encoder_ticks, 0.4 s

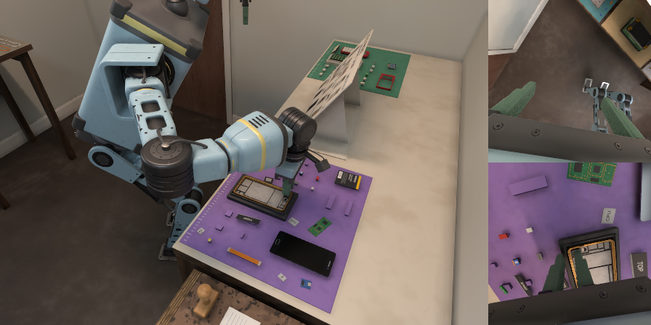R joints 122 75 -92 111 -91 88 -117, 457 -416 36, 0 -1 -100, -46 -89 1, 17. L joints 48 103 7 123 113 -102 35, 345 429 208, 0 0 -100, 0 -100 0, 110. Torso joints 331. Base. Camera 332 -1022 689, 0 74 -68, 100 -1 0
3431,2907,1000,3306,1008,3048,711,17,2596,3218,2125,3450,3338,890,2443,110,331,0,0,2048

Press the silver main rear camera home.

3436,2899,963,3296,1000,3018,710,17,2579,3229,2137,3447,3343,900,2440,110,330,0,0,2048
